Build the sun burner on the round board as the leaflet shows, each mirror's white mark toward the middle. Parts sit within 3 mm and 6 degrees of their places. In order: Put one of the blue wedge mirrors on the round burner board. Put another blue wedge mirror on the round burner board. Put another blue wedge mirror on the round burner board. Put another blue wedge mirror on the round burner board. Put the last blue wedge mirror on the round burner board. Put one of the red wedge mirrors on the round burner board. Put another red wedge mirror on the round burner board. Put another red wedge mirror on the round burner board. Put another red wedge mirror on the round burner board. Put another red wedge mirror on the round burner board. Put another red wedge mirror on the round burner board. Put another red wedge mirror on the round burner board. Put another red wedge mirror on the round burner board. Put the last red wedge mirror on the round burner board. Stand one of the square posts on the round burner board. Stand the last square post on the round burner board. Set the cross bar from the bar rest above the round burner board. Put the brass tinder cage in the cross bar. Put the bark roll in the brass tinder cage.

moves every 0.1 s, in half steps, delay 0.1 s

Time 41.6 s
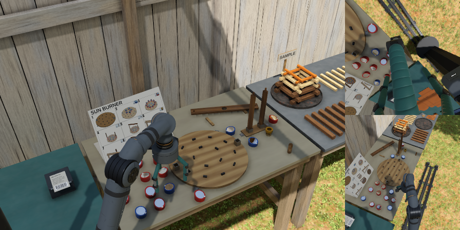C538 R484778504501600500546500411128e452711455

hold
B501500501
B504500505
B508500511
B512500517
B516500522
B520499527
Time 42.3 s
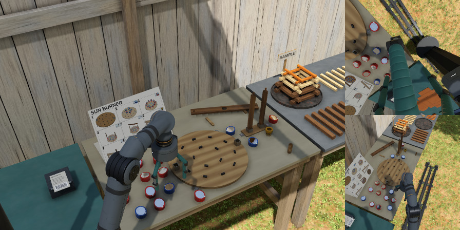C538 R483778508501600500549500413128e453711458

B524498532
B528498538
B532497543
B537496547
B541494550
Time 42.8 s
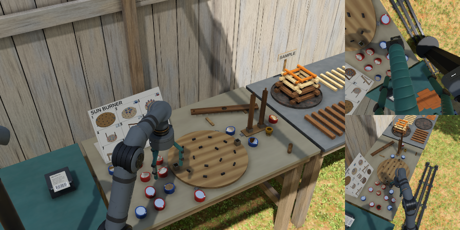C538 R479778525501600500560500420128e456711472

B545490554
B549488559
B553485563
B556481566
B558478568
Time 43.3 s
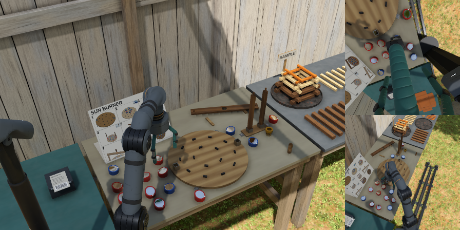C538 R474778549501600500575500434128e462711492

B560473570
B561468572
B562464574
B560460575
B559456576
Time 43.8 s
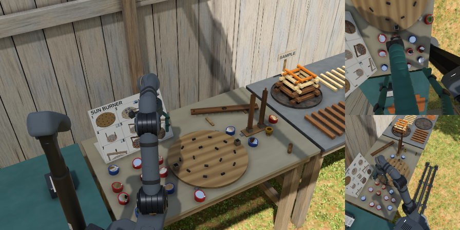C538 R467778573501600500590500456128e470711514

B557452577
B554449576
B551446576
B546444575
B542443574
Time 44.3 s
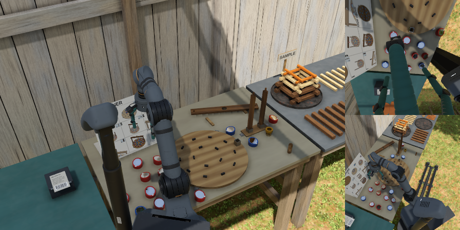C538 R460778586500600500599500484128e480711531

B537444572
B533444570
B528445567
B523447565
B520450563
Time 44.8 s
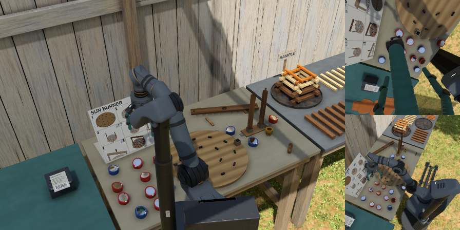C538 R456778588500600500599500511128e490711540

B516453559
B512456555
B509460551
B507464547
B505468542
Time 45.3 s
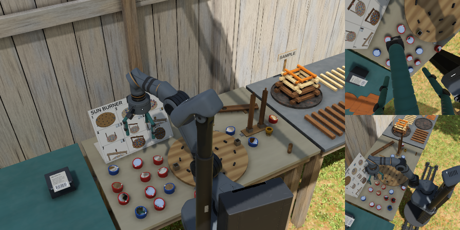C538 R453778580500600501595500532128e497711541

B503472537
B502477532
B501481528
B500485522
B500488517
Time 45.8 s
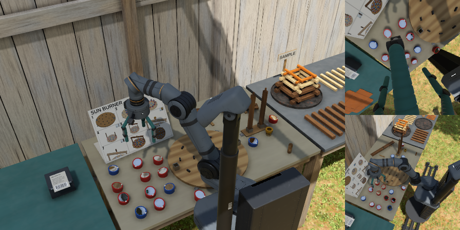C538 R452778572500600501589500545128e501711539

B500492511
B500496506
hold
hold
hold
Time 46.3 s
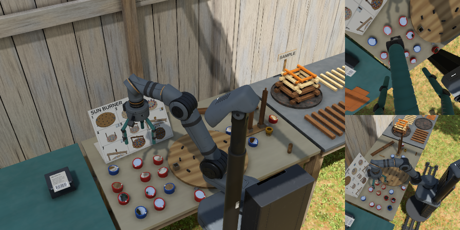C538 R452778569500600501588500548128e502711538

hold
R486516505500502503496
R466534511498504507487
R446554516496506510500
R435568522494508514484
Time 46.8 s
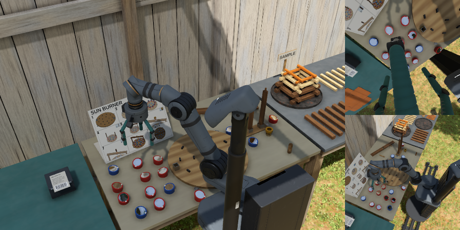C538 R449782570498600500588502547122e500712539

R427576523495508515500
R425576526497510517488
R422576526495510518500
R422576526495508518486
R423576527494508517500
